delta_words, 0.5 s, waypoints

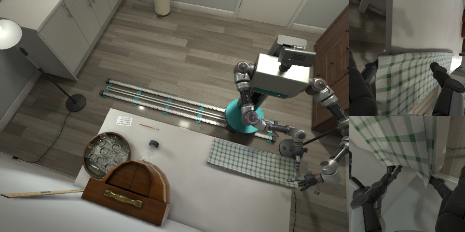R 854 1456 242, 10 62 -78, 43 68 59, 79, tips 0 -49 145, 23 103 129, 0 48 146, -23 103 129. L 791 1452 109, -70 70 -13, -71 -67 23, 100, tips 0 59 145, 23 -103 129, 0 -58 146, -23 -102 129. Base. Camera 2272, -3 92 40, 100 3 0

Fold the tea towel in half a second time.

R left 2 near 3 close 7t500504500i500500500m500495500r500500500 L right 2 away 2 tipaway 0 close 12t500492500i500500500m500506500r500501501
